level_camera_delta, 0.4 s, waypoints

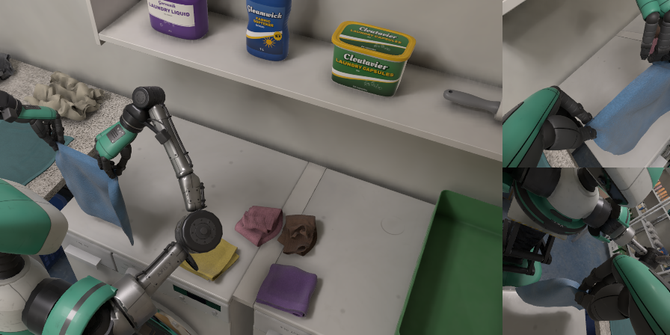R -332 936 880, -12 99 10, -82 -4 -58, 0, tips 22 46 122, 20 61 127, 5 45 122, -13 47 122, -28 49 109. L -505 935 970, 15 98 -15, -72 1 -69, 0, tips 16 -43 125, 22 -57 127, 3 -46 124, -13 -47 121, -27 -49 110. Base. Camera 2066, 0 72 69, 100 0 0

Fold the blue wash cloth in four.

R500500501500500500500t499529482i499471488m500498498r500500500l501501500 L500499500500500499500t504460477i497528487m503509495l500500500 B500500500
